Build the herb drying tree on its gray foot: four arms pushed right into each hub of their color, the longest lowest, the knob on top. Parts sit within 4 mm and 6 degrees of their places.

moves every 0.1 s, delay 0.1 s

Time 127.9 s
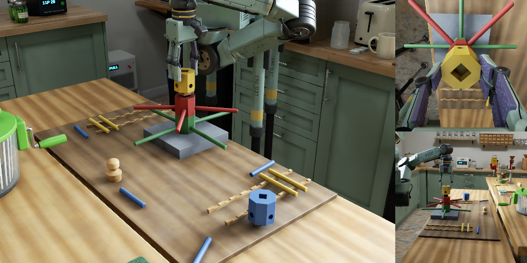C525 R496600559499600500423500436055e577569583

R500505500
R500505500
R500505500
R500505500
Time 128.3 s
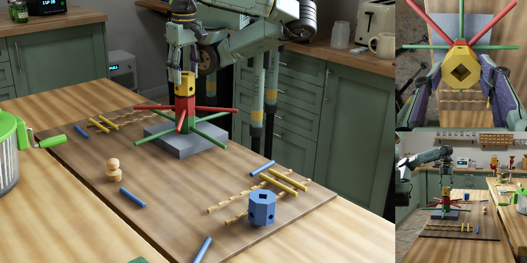C525 R496602559500600500423500436055e578570583

R500505500
R500504500
hold
hold
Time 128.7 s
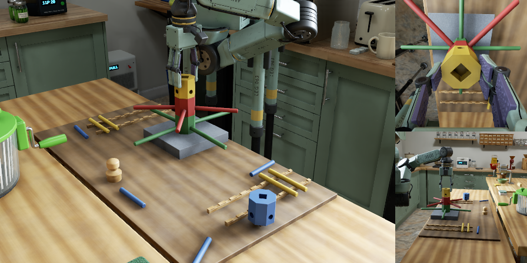C525 R496604559499600500423500436055e578571583

R500501500501500500511
hold
R500501500500500500500
hold
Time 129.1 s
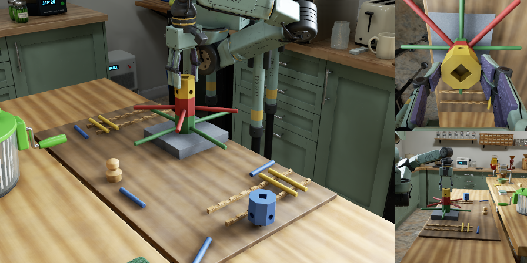C525 R496605559500600501423500436063e578571583

hold
hold
R500490500
R499479501
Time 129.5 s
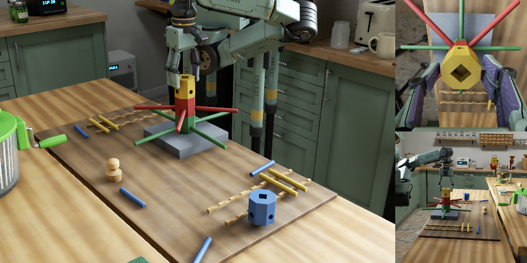C525 R496605559500600501423500436067e578571583

R495473502e491489498
R489476504500500500492e487493490
R476489508e481492486
R463503514500500500480e476487486
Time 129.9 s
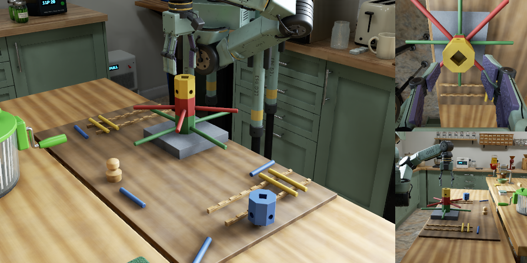C525 R492595560499600500423500436063e575567582

R454515518e469493477
R451521519500500500481e465500470
R450526519e460508465
R451527519500501500480e457509467
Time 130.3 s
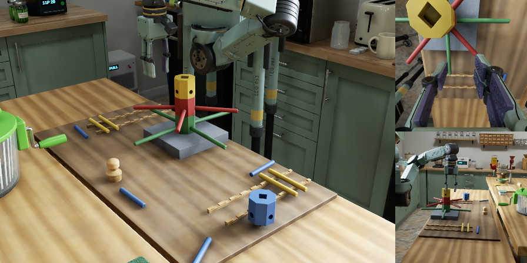C525 R473601567500600500423500436039e562565573

R452529519e455512468
R452530518500500501500e453513472
R453532518e454509478
R455534517e455507484
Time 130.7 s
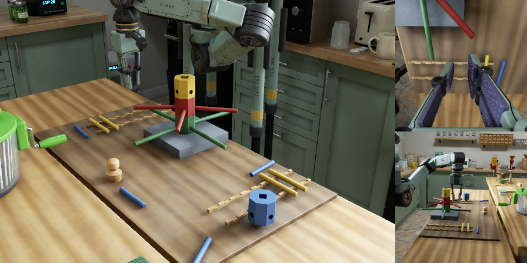C525 R451615576501600500423501437022e538569558

R459537516e455519481
R463539514e458524482
R472539510500501501500e469519488
R482535506e481514493
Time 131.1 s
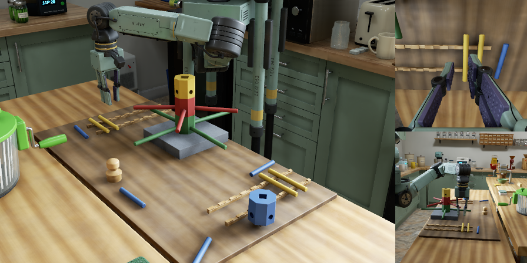C525 R437629582501600501423501437022e523575552

R492526503
R498517500
R500508500
hold
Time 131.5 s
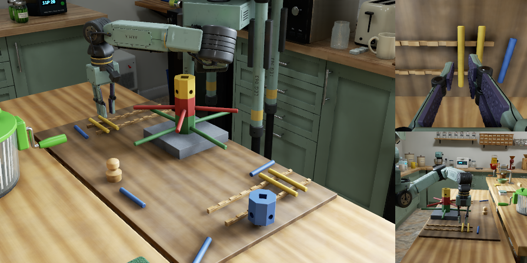C525 R434639583500600500422500437022e518579550

hold
hold
R500506499
R501513499
R501517500
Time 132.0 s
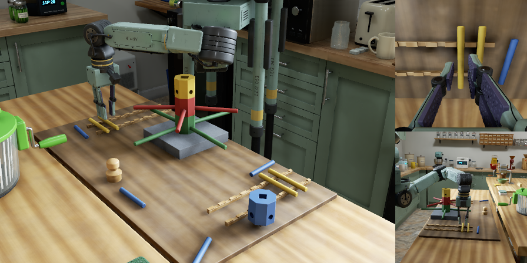C525 R434641583500600500422500437022e518580550

R501515500
R500510500
R500506500
hold
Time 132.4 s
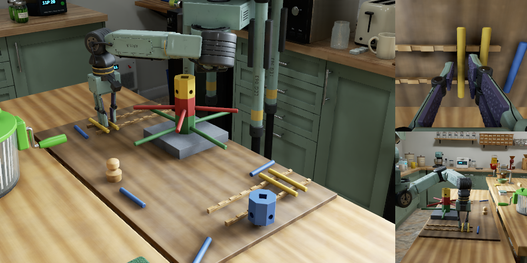C525 R434646583500600500422500437022e518582549

hold
R500500500500499500484
hold
R500500500500500500500
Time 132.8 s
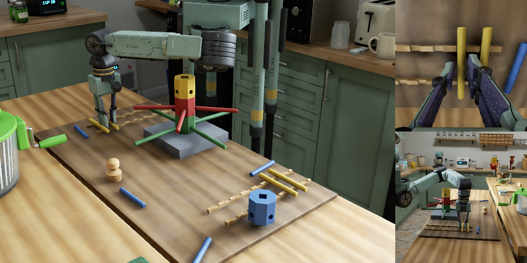C525 R434646583500600500423500437015e518582549

hold
hold
hold
hold
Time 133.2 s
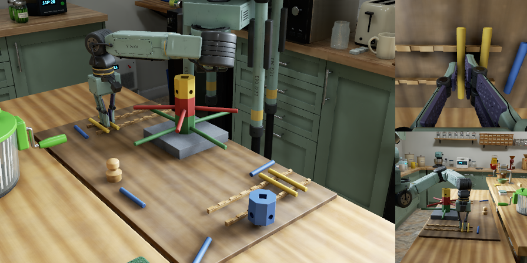C525 R434646583500600500422500437011e518582549

hold
R500490500
R502479498500501500500
R509471489500508500500
R517466480500517500500e523500502
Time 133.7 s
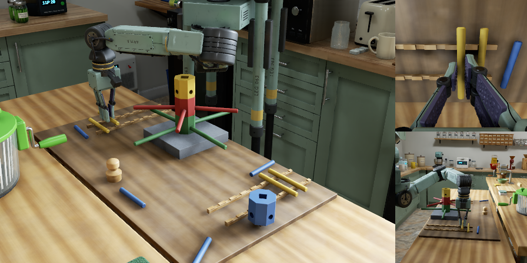C525 R434641582500600500421500438011e519580550

R523462471500528500500e529506501
R526462467500535500500e528508501
R528464467500540499500e525509501
R529465466499543499500e526498506
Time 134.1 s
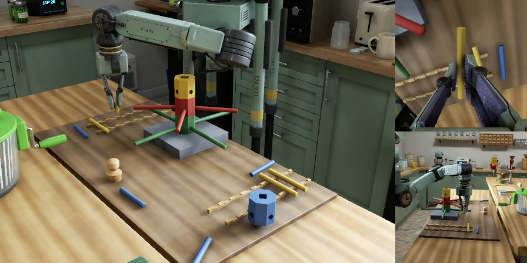C525 R444625570499600501403499475011e530582550

R529468467499544499500e527490510
R531469467499543500500e528487513
R536473466500543500500e532487516
R540478466500541500500e534488518
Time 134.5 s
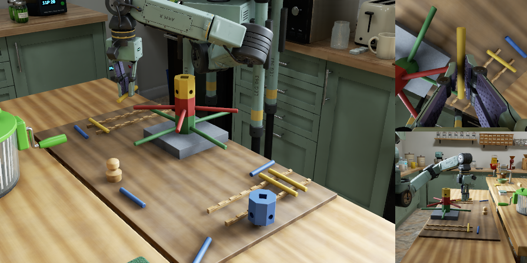C525 R459610554499600500410499543011e545578556

R541488471499535499500e535493518
R538498477499527499500e531496517
R528506484499518499500e523501512
R516508490500510500500
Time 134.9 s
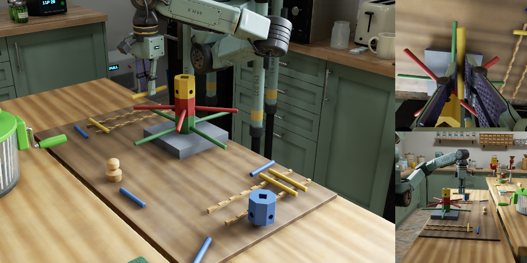C525 R473608545500600500433500574011e555577561

R507507496
hold
R500501500
hold
hold
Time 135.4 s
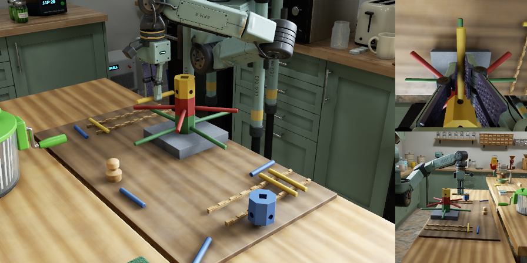C525 R476610543500600500437500578011e559579562

R501500501
R503500502
R504500503
R504500503
R504500503
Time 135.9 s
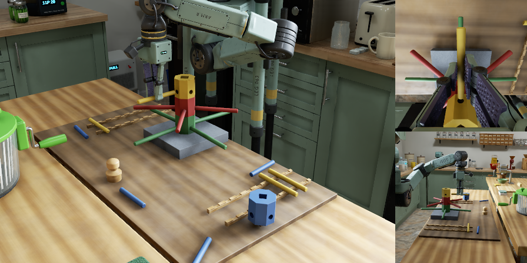C525 R477610544500600500437500578011e560579563

R504500503
R504500503
R504500503
R504500504
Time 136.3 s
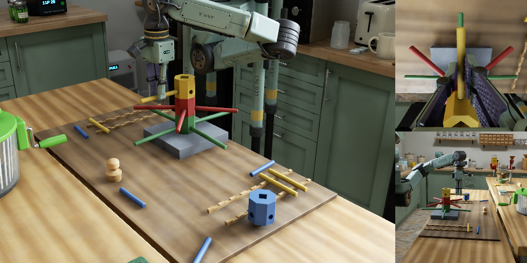C525 R479610545500600500437500578011e562579564

R505500504e505495506
R505500503e506490509
R504500503e506490509
R504500504e505492508
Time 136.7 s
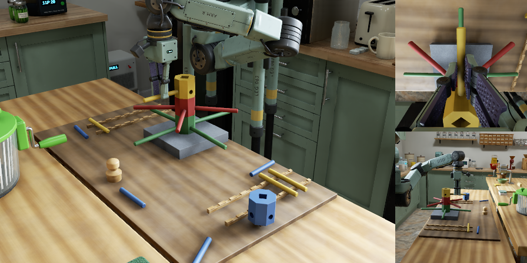C525 R480610546500600500437500577011e564577566

R504500504
R504500503
R504500503
R503500502
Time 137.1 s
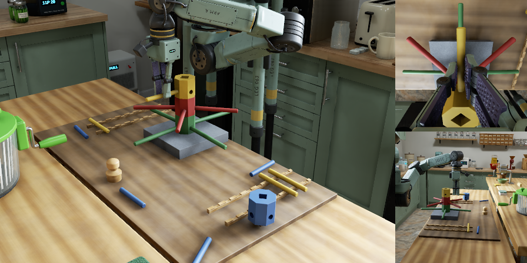C525 R482610548500600500437500578011e567576569

R502500501
hold
hold
hold
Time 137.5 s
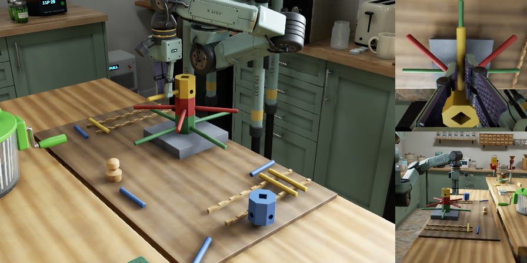C525 R483610548500600500437500577011e567576569

R500500500500501500512
hold
hold
hold
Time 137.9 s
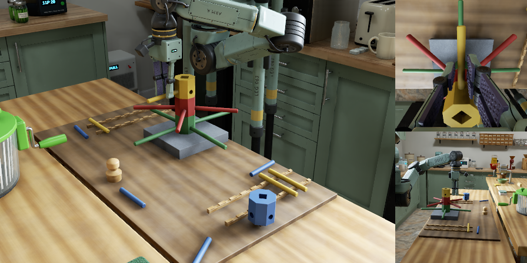C525 R483610548500600500437500578022e567576569

hold
hold
R500490500
R502481496500499500500
R509481483500494500500
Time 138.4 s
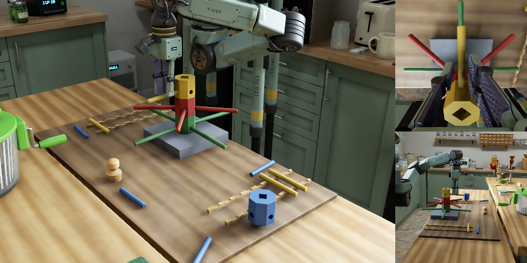C525 R483606548500600500437500578023e566574570

R518488468500488500500
R529500458500482500500
R537509454500476500500
R543516457500471499500
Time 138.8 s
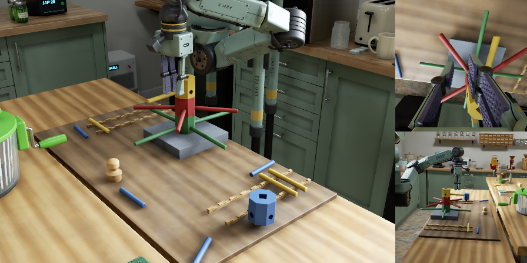C525 R492604535499600501423499564023e568574571

R546519461499468499500
R548522463499466500500
R548524465499465500500
R549525466499464500500
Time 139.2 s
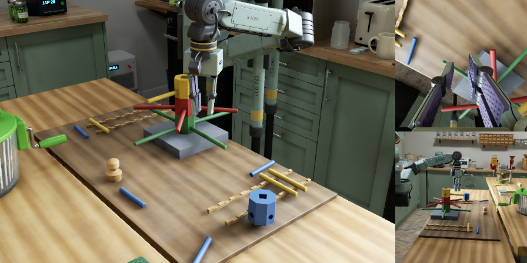C525 R511612518499600501403499522023e575576576

R548525468499465499500
R549525468500465499500
R549526467500466500500
R547526468499470500500
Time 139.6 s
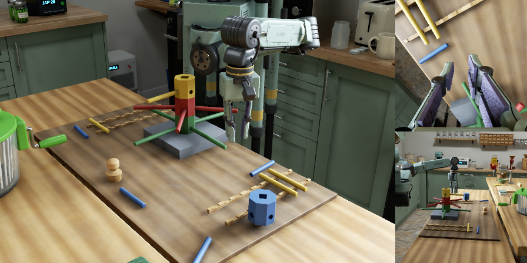C525 R531623504499600501404500472023e579580578

R546527469499474499500
R541526473499479499500
R532524478499485499500
R520520486499492499500
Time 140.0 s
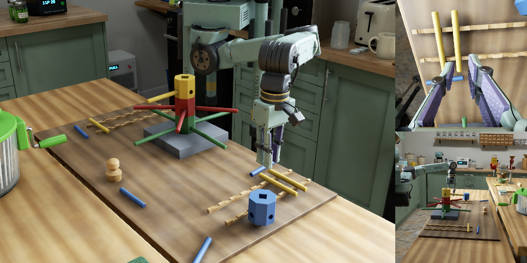C525 R550634492499600501420500440023e580585577

R507515495
R501508499499500500500
hold
hold
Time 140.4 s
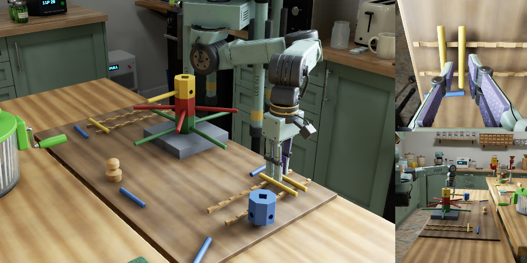C525 R553639490500600500422500437023e580588575

R499500500
R499501500
R499507499
R500513499
R500516499
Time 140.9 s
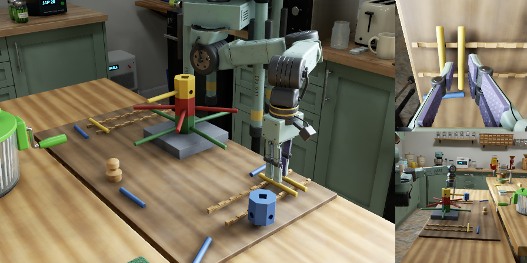C525 R553642489500600500422500437023e580589575

R500515500
R500511500
R500506500
R500502500
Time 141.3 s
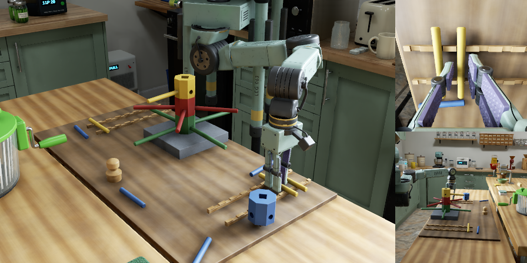C525 R553646489500600500422500437023e581591575

hold
R500500500500500500484
hold
hold
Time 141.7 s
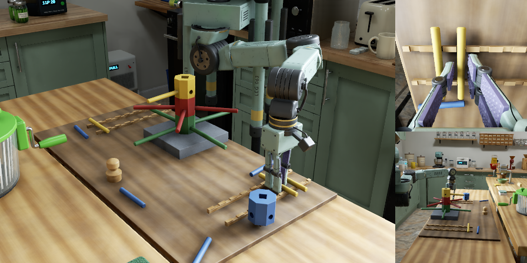C525 R553646489500600500422500437018e581592575

hold
hold
hold
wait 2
R500490500
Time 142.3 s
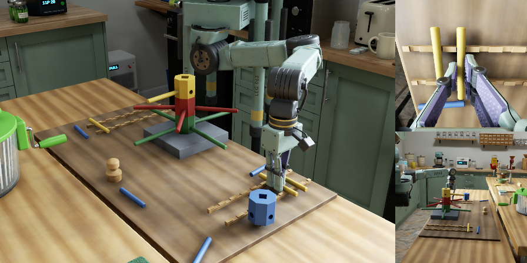C525 R553646489500600500422500437011e581592575

R498481502
R490474512
R482474522e506489511
R473473531e508487515
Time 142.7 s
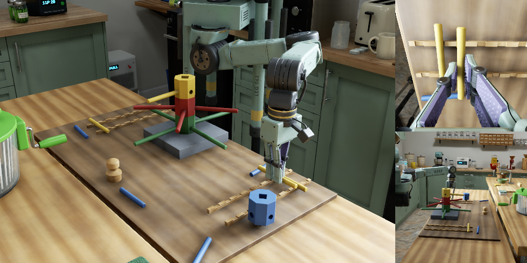C525 R551640491500600500422500437011e581588576

R469473537
R466472540
R466473540
R465474541
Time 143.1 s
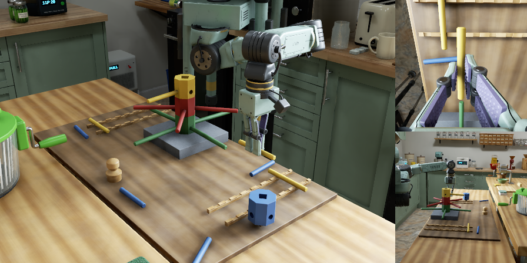C525 R539628506500600499422499437011e584581584

R466474541
R464474542
R465475541e498496501
R468479537e498501497
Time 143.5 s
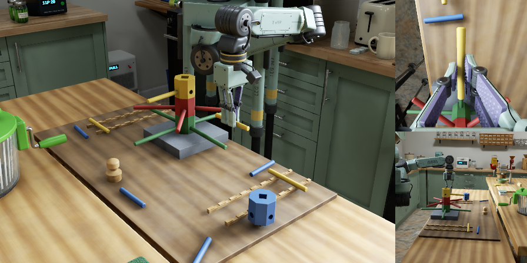C525 R523616525500600499422500437011e584573589

R472483533e497498497
R478489525e497498496
R485495517e498502495
R492500509
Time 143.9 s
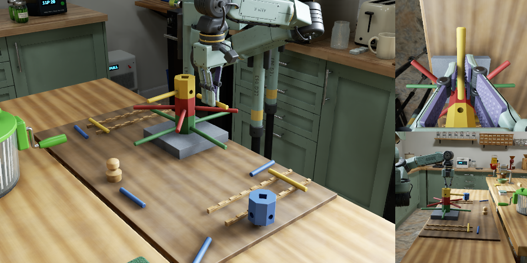C525 R513610537500600499422500437011e584573589

hold
hold
hold
R500500500
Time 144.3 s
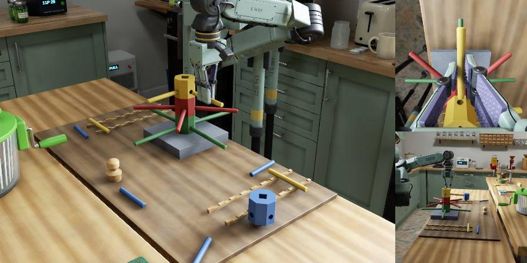C525 R511610539500600500422500437011e583573588

R499500502
R498500504
R497500505
R497500504
R496500504
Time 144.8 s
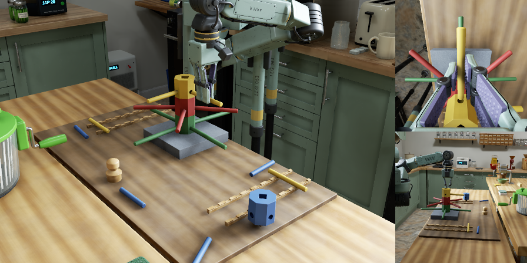C525 R510610540500600500422500437011e583573588

R496500504
R497500504
R497500504
R497500505
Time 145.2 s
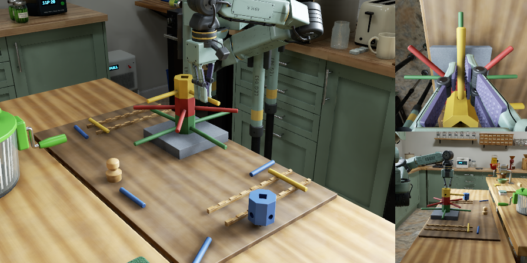C525 R509610542500600500422500437011e583572588

R496500505
R496500504501501500500
R496500504
R497500504
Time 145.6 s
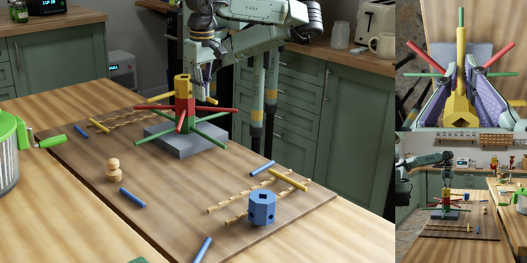C525 R507610544500600500422500438011e583572588

R497500504
R497500504
R497500504
R498500503
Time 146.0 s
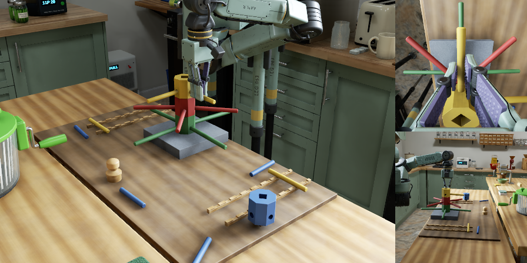C525 R506610546500600501422500438011e583572588

R499500501
hold
hold
hold
R500500500500500500512
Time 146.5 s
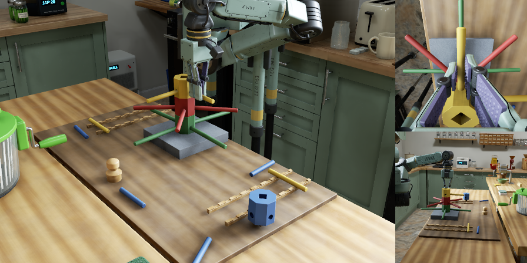C525 R506610546500600501422500438011e582571588

hold
hold
hold
hold
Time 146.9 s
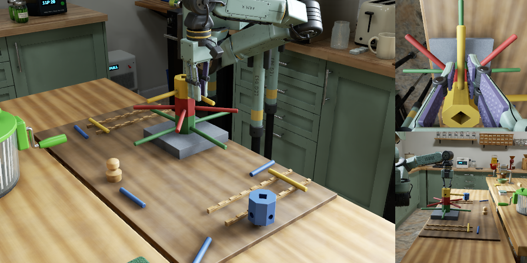C525 R506610546500600501422500438023e582571588

hold
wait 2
R500490500e499503496
R503481497e497502495
R513481487e499501498
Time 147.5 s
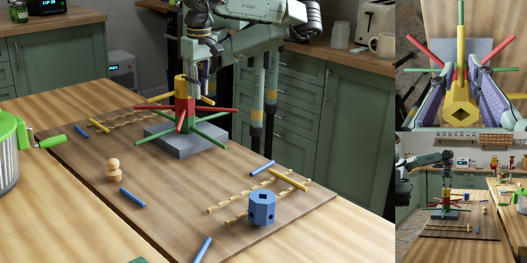C525 R506608546500600500422500438023e582572588

R524488475500500500503e502503500
R534496465e505509499
R541502458500500500504
R543510458
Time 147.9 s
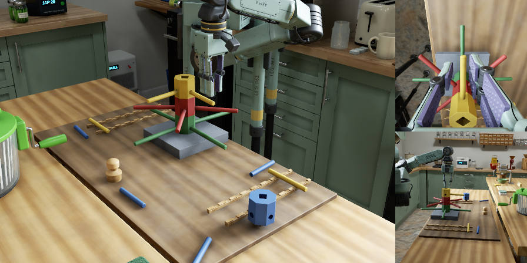C525 R517603535499600501422500438027e583574587

R544517458e505510500
R542524460499500499500e504510500
R542529461
R540533464e503509498
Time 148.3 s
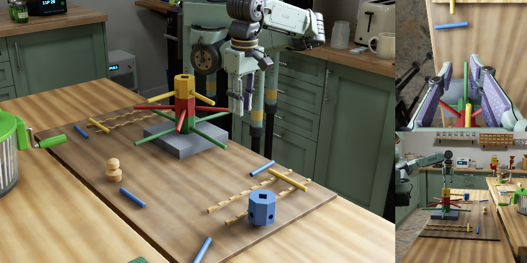C525 R534611518499600501422500438028e585579586

R540536464499500499503e502506499
R539537466499500499503
R536537468
R531536472
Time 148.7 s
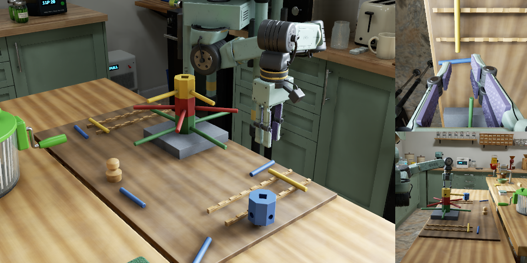C525 R552628501500600501422501438031e585586583

R524531478
R514524487
R505517494
R500509499
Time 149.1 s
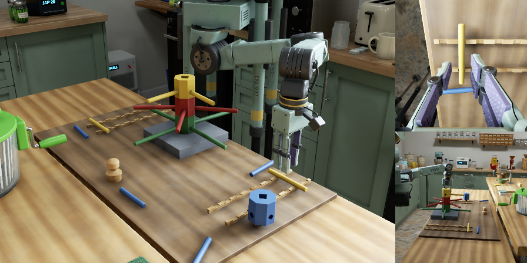C525 R559637495500600501422500438031e585590580

hold
hold
hold
R500507500
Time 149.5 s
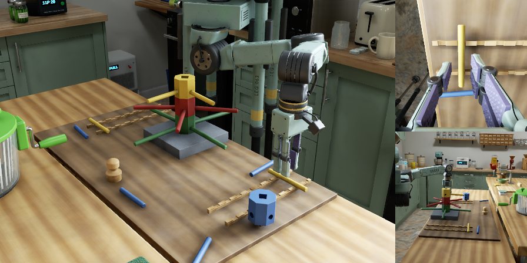C525 R559639495500600500422500438031e585591580

R500513500
R500517500
R500515500500500500491
R500512500
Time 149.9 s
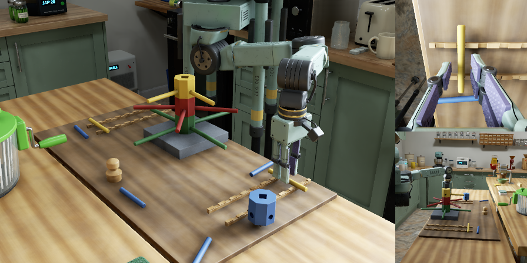C525 R559645495500600500422500438031e586594581

R500506500
R500502500
hold
R500500500500500500485
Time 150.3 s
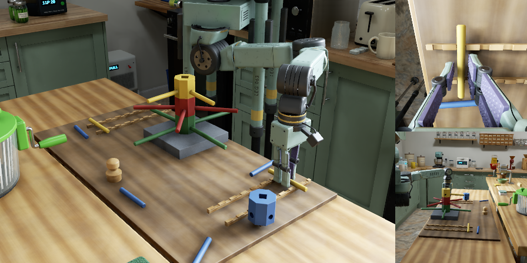C525 R559646495500600500422500438022e586595581

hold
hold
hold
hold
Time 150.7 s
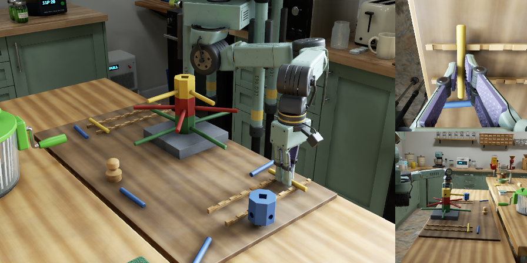C525 R559646495500600500422500438011e586595581

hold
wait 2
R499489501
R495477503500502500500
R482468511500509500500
